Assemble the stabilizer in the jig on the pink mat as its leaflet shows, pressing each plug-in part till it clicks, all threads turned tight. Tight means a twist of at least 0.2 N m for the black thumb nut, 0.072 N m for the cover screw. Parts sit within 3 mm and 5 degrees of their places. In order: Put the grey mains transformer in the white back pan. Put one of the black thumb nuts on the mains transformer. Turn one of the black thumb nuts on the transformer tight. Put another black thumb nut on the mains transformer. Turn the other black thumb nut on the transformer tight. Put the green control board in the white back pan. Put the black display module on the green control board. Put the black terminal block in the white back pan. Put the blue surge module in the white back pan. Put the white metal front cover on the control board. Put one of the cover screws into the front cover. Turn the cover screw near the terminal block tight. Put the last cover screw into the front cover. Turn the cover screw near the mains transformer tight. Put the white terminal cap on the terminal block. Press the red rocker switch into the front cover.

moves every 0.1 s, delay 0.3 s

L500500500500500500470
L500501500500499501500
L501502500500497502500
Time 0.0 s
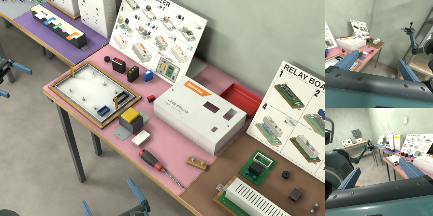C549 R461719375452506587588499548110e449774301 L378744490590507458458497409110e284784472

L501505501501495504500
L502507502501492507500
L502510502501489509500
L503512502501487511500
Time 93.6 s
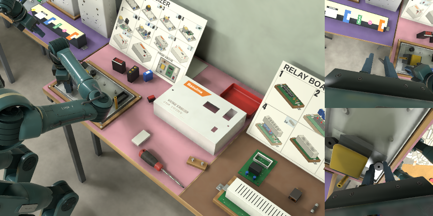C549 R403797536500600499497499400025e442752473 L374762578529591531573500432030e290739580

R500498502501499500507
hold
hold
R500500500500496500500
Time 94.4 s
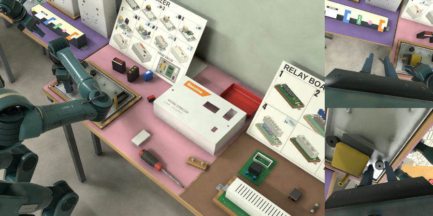C549 R403797537500600500504500400032e442752473 L373762578529591531573500432030e290739580

R500501500499448500500
R500500500499447499500
R500500500500447500500
R500500500500448500500
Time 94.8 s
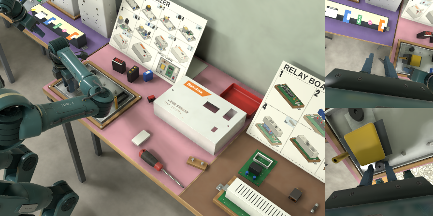C549 R403797537500600500570500428032e444747474 L374762578529591531573500432030e290739580

R500500500500447500500
R500500500500448500500
R500500500500448500500
R501500500500448500500
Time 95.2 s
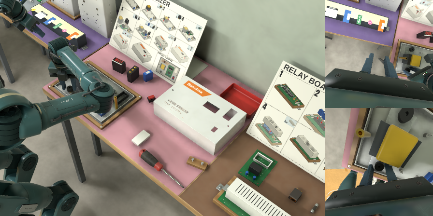C549 R403797537500600500600500498032e445743475 L374762578529591531573500432030e290739580

R500500499499447500500
R500500500499448500500
R500500500500447500500
R500500500500447500500
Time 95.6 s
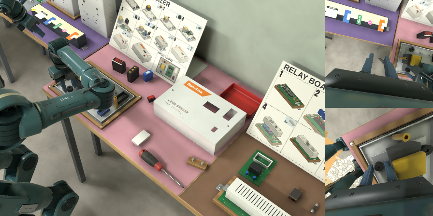C549 R403797537500600500573500569032e446739475 L374762578529590531573500432030e290739580

R500500500500448500500
R500500500499448500500
R500499500499448500500e500497501
R500500500500447500500
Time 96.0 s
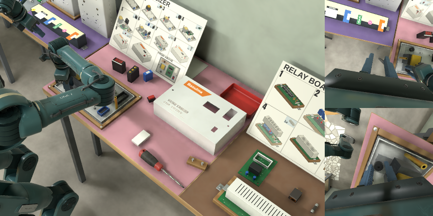C549 R403797537500600500503500600032e447736476 L374762578529590531573500432030e290739580

R500500500500447500500
R501500500500447500500
R500500500499447500500
R500500500499447500500
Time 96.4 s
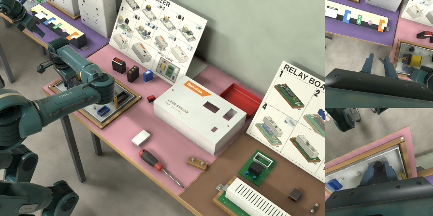C549 R403797537500600500440500580032e447734476 L373762578529591531573500432030e290739580

R500500500500448500500
R500500500500452500500
R500500500500469500500
R500500500500489500468
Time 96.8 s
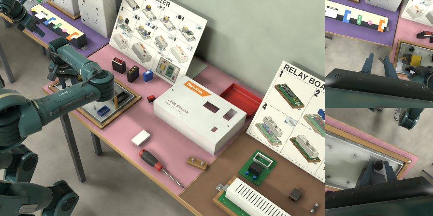C549 R403797537500600500400500504032e447731477 L374762578529590531573500432030e290739580

hold
hold
hold
R500500500500504500500
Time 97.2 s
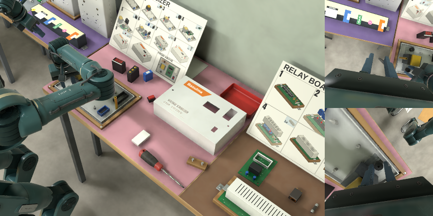C549 R403797537500600500405500468025e447730477 L374762578529590531573500432030e290739580

R500500500500522500500
R500500500500542500500
R500500500500553500500
R499500500500555500500
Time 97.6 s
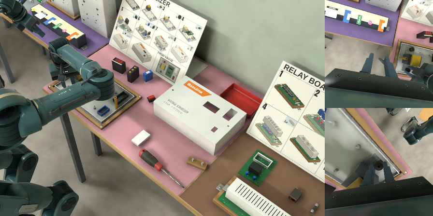C549 R403797537500600500404500473024e447730477 L374762578529591531573500432030e290739580

R499500500500555500500
R499500500500554500500
R499500500500554500500
R499500500501555500500
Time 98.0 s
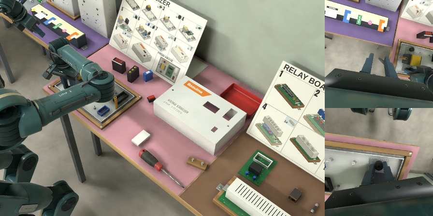C549 R403797537500600500412500548024e447732477 L374762578529591531573500432030e290739580

R499500500501555500500
R499500501501554500500
R499500501501554501500
R499500501501555501500
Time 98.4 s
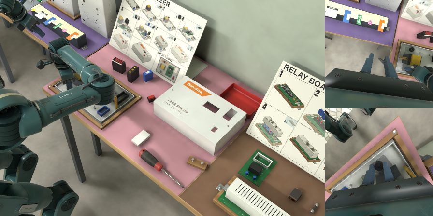C549 R403797537500600500474500597023e447735476 L374762578529591531573500432030e290739580

R499500501501554500500
R499500501500554500500
R499500501501554500500
R499500501501554500500
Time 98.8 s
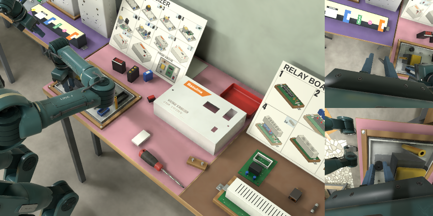C549 R403797537500600500552500585023e447738475 L374762578529591531573500432030e290739580

R499500502501555500500
R499500502501555500500
R499500502501554500500
R499500502501555500500
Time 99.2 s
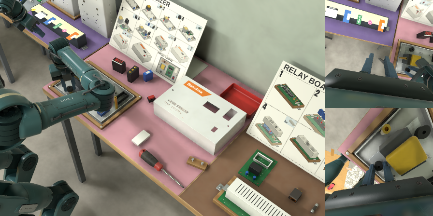C549 R403797536500600500598500521023e446741475 L374762578529590531573500432030e290739580

R499500502501555500500
R499500502501555500500
R499500502501556500500
R498500501501552500500
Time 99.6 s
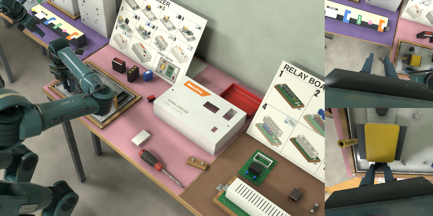C549 R403797536500600500589500454023e445745474 L374762578529590531573500432030e290739580

R498500501501534500500
hold
R498500501500503501500
hold
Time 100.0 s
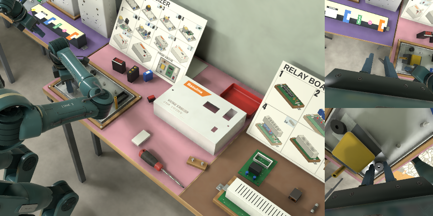C549 R403797536501600500524500403025e443749474 L374762578529590531573500432030e290739580

hold
R498500502501511500500
R498500502501520500500
R499500502501515500500
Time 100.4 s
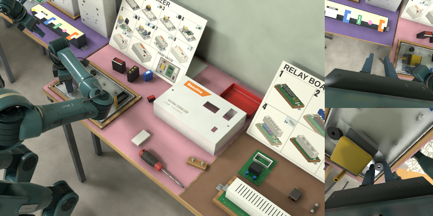C549 R403797536500600500518500402024e443750473 L374762578529590531573500432030e290739580

hold
hold
R499500501500501500500
R499499500500500500510
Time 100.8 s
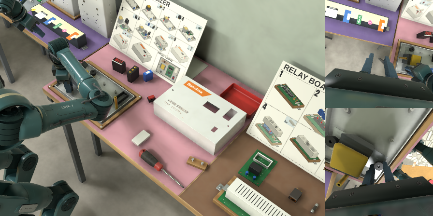C549 R403797536501600500500500400023e443751473 L373762578529590531573500432030e290739580

R499499500500500500507
hold
hold
hold
R500497500
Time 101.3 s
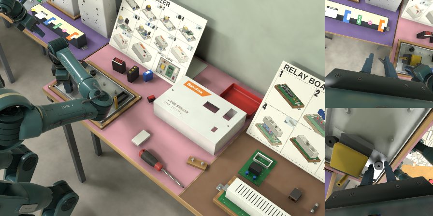C549 R403797536501600500500500400030e443751473 L373762578529591531573500432030e290739580

R500492500
R500483501
R501476501500501500500
R502470500e509474504
R505468497501499499500e513464503
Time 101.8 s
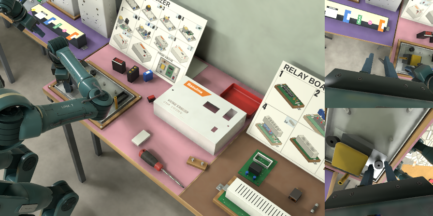C549 R403795536501600500499500400030e443750474 L374762578529591531573500432030e290739580

R512471493501495498500e514471496
R519476488501492496500e517473488
R527481483502488494500e521471480
R532485479503485493500
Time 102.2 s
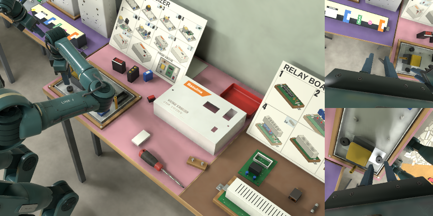C549 R403785537501600500499500400030e446740475 L374762578529591531573500432030e290739580

R534488478503484493500
R534489478503485493500
R535489478503484492500
R536488477503483491500
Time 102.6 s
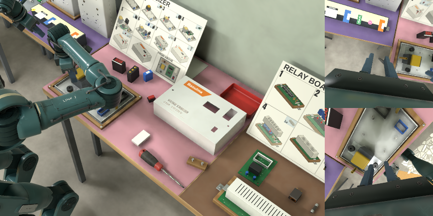C549 R414775529509599505516503401030e454730467 L373762578529590531573500432030e290739580

R536488477503483492500
R536488477503484492500
R536488477503484492500
R535488478503483491500
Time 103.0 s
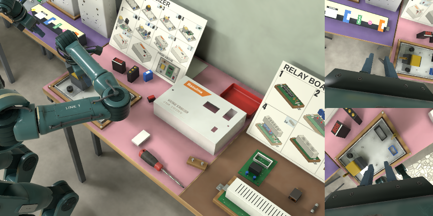C549 R429770520518597513540505408030e462726451 L374762578529590531573500432030e290739580

R532489480503484492500
R528490482503487493500
R520492487502491495500
R512496492501494497500
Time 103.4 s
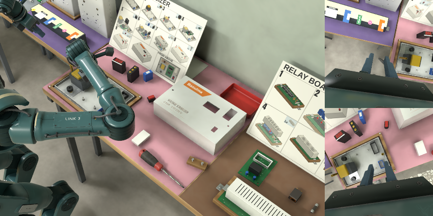C549 R445765510526594524562503421030e465723431 L374762578529590531573500432030e290739580

R506498497
hold
hold
hold
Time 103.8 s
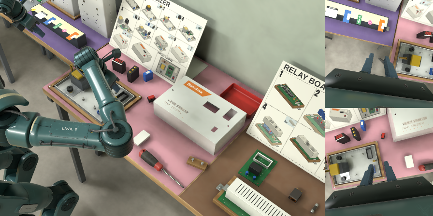C549 R454761504529591531573500432030e465722417 L373762578529591531573500432030e290739580

B500499500
B501495500
B503489500
B504483500
B505478500
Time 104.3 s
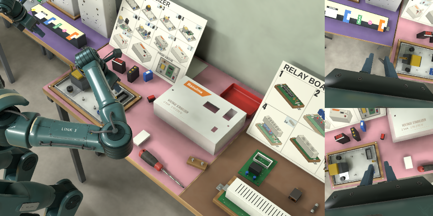C549 R454761504529591531573500432030e465722417 L374762578529591531573500432030e290739580

B505474501
B506471501
B507467501
B508465500
